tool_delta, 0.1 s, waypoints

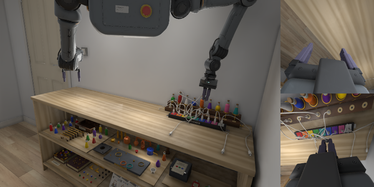R 414 304 997, -3 100 6, 86 6 -51, 11. L -511 273 1264, 0 100 0, 98 0 21, 94. Base. Camera 479, 1 28 96, 100 -3 0

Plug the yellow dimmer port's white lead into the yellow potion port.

R543535504500510498490 L500500500 B500500500
